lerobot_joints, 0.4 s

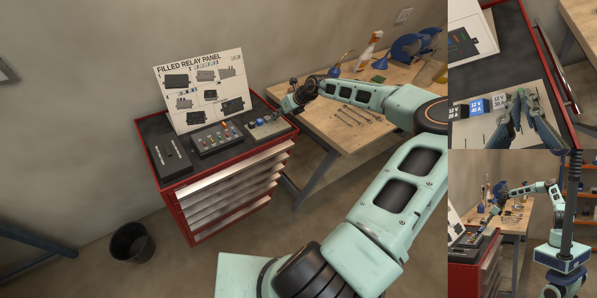R joints 49 66 65 84 125 -39 -12, 716 -40 48, 45 29 -85, 53 -84 0, 8. Torso joints 436. Camera -3 142 609, 65 6 -76, 9 -100 0
{"j1.pos": 49.0, "j2.pos": 65.6, "j3.pos": 65.3, "j4.pos": 83.9, "j5.pos": 125.4, "j6.pos": -38.6, "j7.pos": -12.0, "grip.pos": 6, "t1.pos": 436.1}

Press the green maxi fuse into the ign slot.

{"j1.pos": 49.3, "j2.pos": 64.3, "j3.pos": 66.6, "j4.pos": 83.7, "j5.pos": 126.4, "j6.pos": -40.3, "j7.pos": -12.1, "grip.pos": 0, "t1.pos": 436.1}
